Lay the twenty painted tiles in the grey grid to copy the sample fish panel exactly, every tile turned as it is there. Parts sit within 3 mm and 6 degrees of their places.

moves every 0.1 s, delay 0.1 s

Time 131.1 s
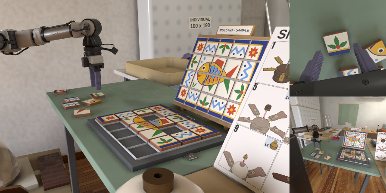C515 R448565514499600500544500410060e361516530

R501513500500500499500e499505499
R501515500e499506499
R500514500e500506499
R500511500e498504500
R500507500e498502500
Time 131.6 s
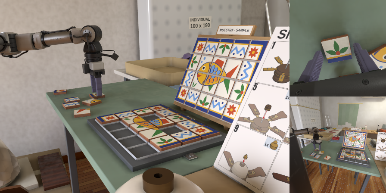C515 R448572514500600500544500410060e360519529

R500504500e499502500
R500502500
hold
R500500500499500500487
hold
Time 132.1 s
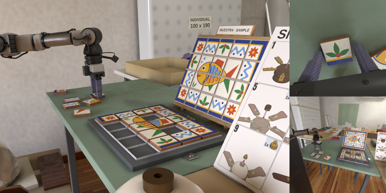C515 R448573514500600499544499410060e360520529

R500500500500500500500
hold
hold
hold
R500496500500500500494
R500489500
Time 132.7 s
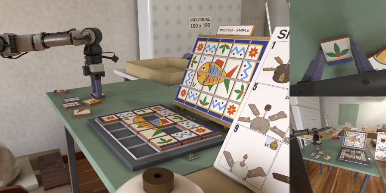C515 R448573514500600499544499410051e360520529

R502483495
R504481487
R507483476
R511487465
R513491457e529494500
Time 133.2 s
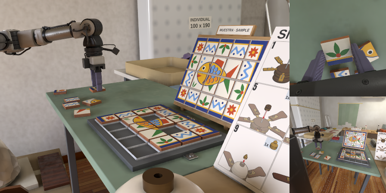C515 R452564504500600500544499410051e366516530

R515494451500499500500e534495499
R516497448e539497497
R516500447e543499494
R517500448e544498492
R517500447499499500500e547498488
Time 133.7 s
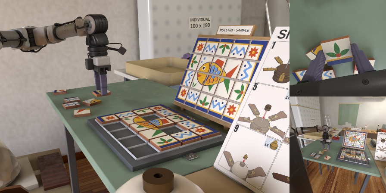C515 R461563477500600500545500410051e388514528

R516500447e546499486
R516500448e547499482
R516500448e548498478
R516499447
R517499447
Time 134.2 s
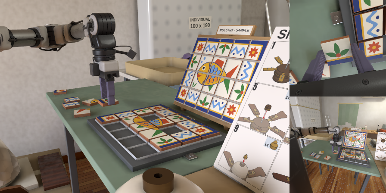C515 R471563448500600500545500411051e415513517

R517500447500499500500
R516502448e542496465
R516502448
R515502452
R512503459
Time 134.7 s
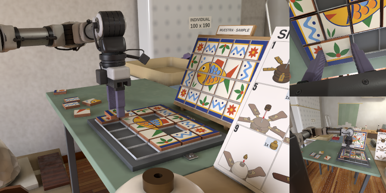C515 R480563420499600500546500411051e438512498

R510502469
R507501478499499499500
R504500488
R501500495500500500500
hold
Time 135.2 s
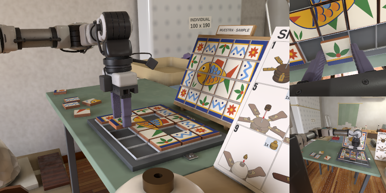C515 R484564409500600500547500412051e444513490

hold
hold
R500505501e499500501
R500510501e499503501
R500512501e499505501
R500511500e499504502
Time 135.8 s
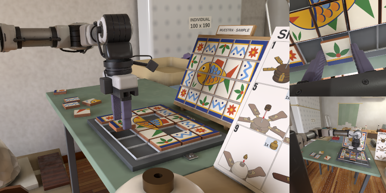C515 R484567410500600500547500412051e444514490

R500508500
R500505500500499500500
R500502500
R500502500500500500510
R500501500500500500509
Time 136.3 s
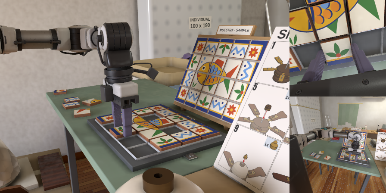C515 R484570410500600500548500412051e444515490

hold
hold
hold
hold
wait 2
R500492500
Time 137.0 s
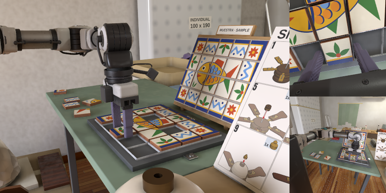C515 R484570410500600500548500412060e444515490

R499485501
R495482508500501500500
R491483516
R485485525500502500500
R480490533500502500500e475495532
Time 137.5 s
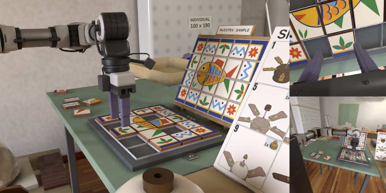C515 R481563414500600499547500411060e439512496

R477494540500502500500e468497537
R474497543500503500500e464500536
R473499544500503501500e459503537
R474499545500502501500
R474500545501502501500
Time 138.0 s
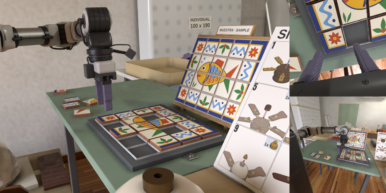C515 R467560436500600499542499409060e418512515

R473500545501503500500
R473500545e447502525
R474500544500502501500e446502522
R474500544500503501500e444503518
R474500544e444504513
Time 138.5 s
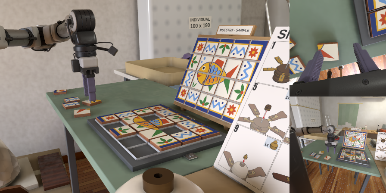C515 R451560461500600499538499407060e389515528

R474499545501502500500e440490510
R473501545501503500500e438483506
R473500544e441491501
R474500544500502501500e445500497
R474500545500503501500
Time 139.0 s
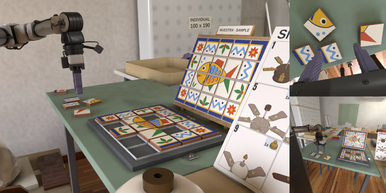C515 R436560485500600499534499406060e356512529

R474500545
R473500544500502500500
R474500545501502500500e458502486
R474501545501503500500e462500486
R474503544e468502486
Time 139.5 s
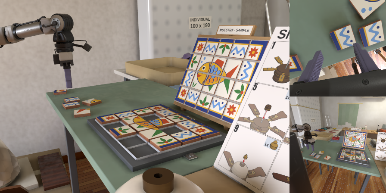C515 R421560509500600499530499405060e331514522

R474506544500502500500e470505485
R475506544500503500500e474503486
R477508538e482502489
R481509531501502501500
R487506523
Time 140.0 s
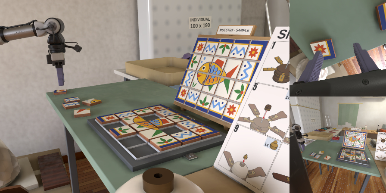C515 R407564531500600499526499403060e319516515

R492504514501501500500
R496502507
hold
hold
hold
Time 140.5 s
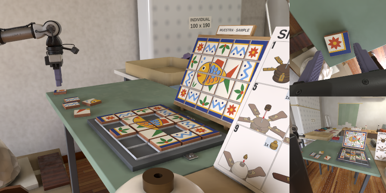C515 R404565536500600500524500403060e318517514

R500507499
R500514499
R500516499
R501514499
R500511500
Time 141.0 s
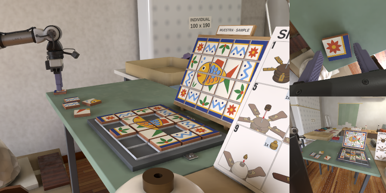C515 R404571536500600500524500403060e318520514

R500507500
R500504500
hold
R500501500
R500500500499500500487
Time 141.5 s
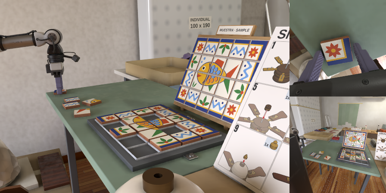C515 R404573536500600500524500403060e317521514

hold
R500500500
hold
hold
hold
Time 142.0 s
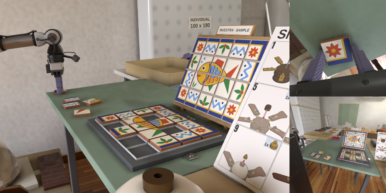C515 R404573536500600499524499403051e318521514

R500499500
R500493500500500500494
R501485499
R505482492500499500500e501487503
R509482483e506489505
R515485474500499500500e510494507
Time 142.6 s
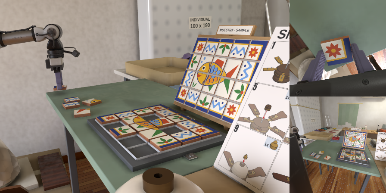C515 R406566532500600499525499403051e319517515

R520489466500498500500e516494510
R524493459500498500500
R526496455500498500500
R526498454500498500500
R527499454499498500500e536499515
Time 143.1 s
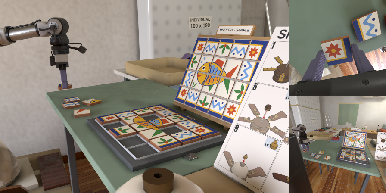C515 R419563511500600500529500404051e332516522

R527500454499498500500e540497515
R527501453500498499500e543497514
R527500453500498499500e548498512
R527499454499498500500e554498509
R526500454499498500500e557498505
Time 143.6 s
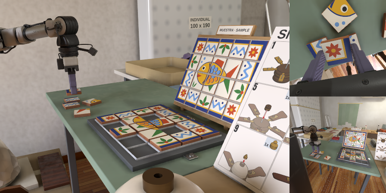C515 R435563486500600500532500405051e357514529

R526500454500498500500e559499502
R527500454500498500500e562497497
R527500454499498500500e560497493
R527500454499498499500e560496487
R527500454500498499500
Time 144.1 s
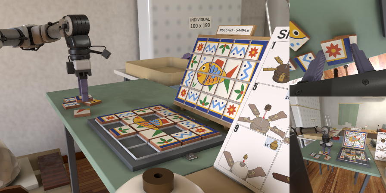C515 R450563461500600499536500407051e391512527

R527499454500498500500
R527499454
R527500454499498499500e551496472
R527500454
R526500454500498500500
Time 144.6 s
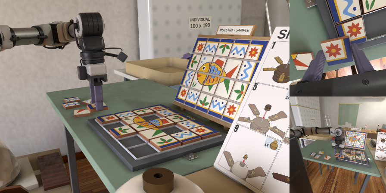C515 R466563436500600499539500408051e421511513

R527500454500498500500
R527500454500498499500
R527500454499498499500e535496460
R527500454499498499500e532495458
R527500454500498499500e529498457
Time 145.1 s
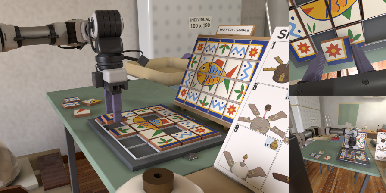C515 R481563411500600500543500410051e443509492

R527501454500498500500e526501455
R526502455500498500500e523500454
R523502460499498499500e518500459
R519502468499498499500e513500467
R514502478e508500476
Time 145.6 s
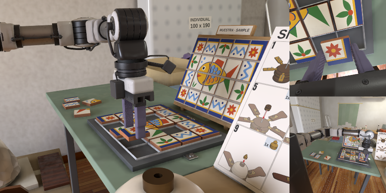C515 R494564388500600500546500411051e454509468

R509501486
R505500493
hold
hold
hold
R500506501
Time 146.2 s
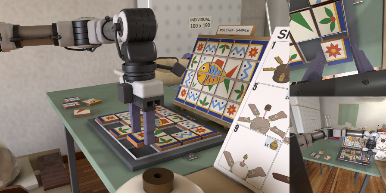C515 R497564385500600499547499412051e455510464

R499511501501499500500
R499513501
R500511500
R500508500
R500506500
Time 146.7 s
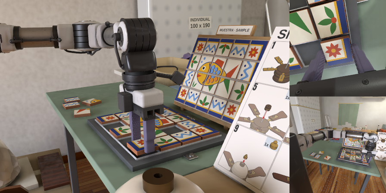C515 R497570385500600500547500412051e455513464

hold
R500502500500500500510
R500501500500500500509
hold
hold
hold
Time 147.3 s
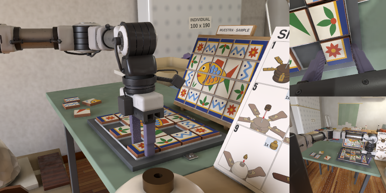C515 R497571385500600500547500412061e455513464

hold
hold
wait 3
R500493500
R500486502500501500500
R496482509500504500500e498488509
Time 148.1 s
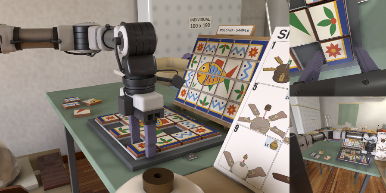C515 R497569385500600500547500412060e455512464

R492482517500507500500
R488485527500510500500
R485490536500513500500
R482494543500515500500e482498542
R480496547500515500500e477497545
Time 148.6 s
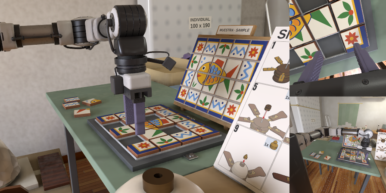C515 R491561398501600500531500405060e449509481

R479499548500515501500e474500545
R479500548501515501500e472503542
R479500548501515501500e469503541
R478501549500515501500e465503540
R479500549500515500500e462501538
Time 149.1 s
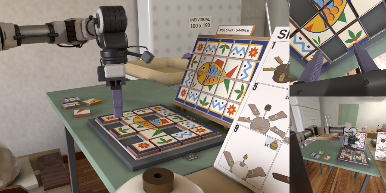C515 R478561424500600500502500400060e432510504

R479500548501515500500e460502535
R479500548501515501500e458502533
R479500549500515501500e455502529
R479500549500515500500
R479500548500515500500
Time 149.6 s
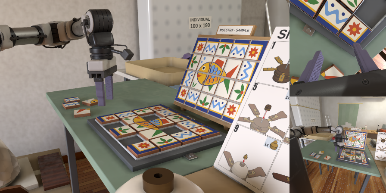C515 R466560451500600499474499403060e407511522

R479502548501515501500
R480503548501515501500
R479505548500515500500e450503512
R479507547500515500500e449502510
R482508542500514500500
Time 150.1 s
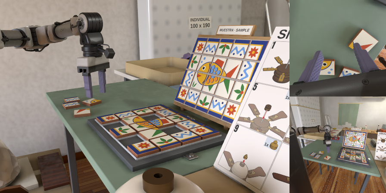C515 R454562477500600499448499415060e379514530

R486507534501513500500
R490505524501510501500
R493504515500507501500
R497502508500504500500
hold
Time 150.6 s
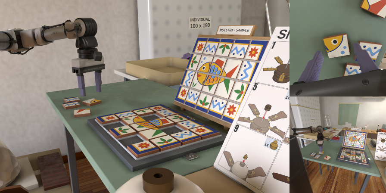C515 R447565491499600499433499426060e367516530

R500500500
hold
hold
hold
R500506500
R500512500
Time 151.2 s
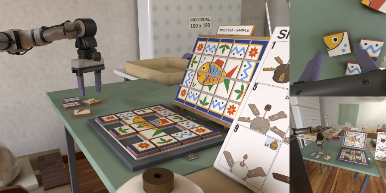C515 R447566491500600500432499427060e367517530

R500514500
R501513500
R500510499
R500506500
R500504500
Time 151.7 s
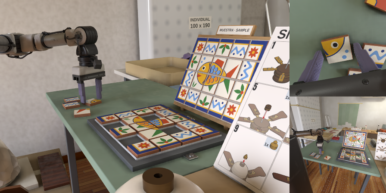C515 R447572491499600500432499427060e367520530

R500502500500500500487
hold
R500500500
hold
hold
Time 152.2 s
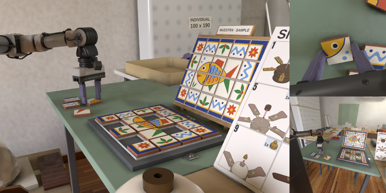C515 R447573491500600500432499427051e367521530

hold
R500499500500500500494
R500493500e499493501
R501486499500501500500
R506482494500507500500
R512482487500515500500
R519485479500523500500
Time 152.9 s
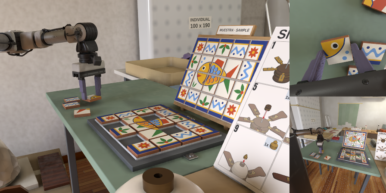C515 R449567489500600500427499432051e371516530

R525489473500529500500
R530493468500532500500e545493494
R533496465500532500500e549494490
R534498464500532500500e549496487
R534499463500532499500e547497484
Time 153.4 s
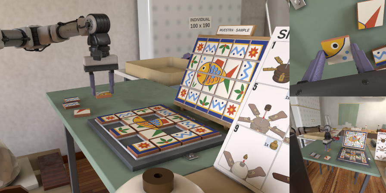C515 R465562473499600500402499481051e397513526

R534499463500532499500e547498480
R534500464500532500500e546498477
R534501464500532500500e542498476
R534501464499532499500e539498474
R534501463499532499500e538500471
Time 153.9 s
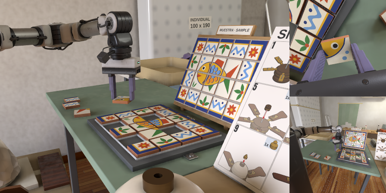C515 R484562454499600500409499541051e421512513

R533502464500532499500e536499470
R529502469500531499500e529498472
R524502475500528499500
R517501482500521499500
R510503488500514500500
